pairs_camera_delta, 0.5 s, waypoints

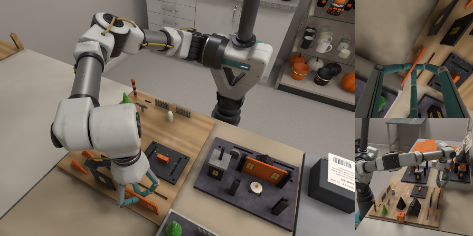R -107 213 578, -1 68 73, 46 -65 61, 1, tips 0 -11 198, 3 3 198, -6 3 198. Base. Camera 651, 1 -68 -74

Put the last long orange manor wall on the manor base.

position x=+1 y=-30 z=-33 grip=+4 thumb thumb_x=+0 thumb_y=+13 thumb_z=-5 index index_x=-15 index_y=-10 index_z=-8 middle middle_x=+14 middle_y=-8 middle_z=-7
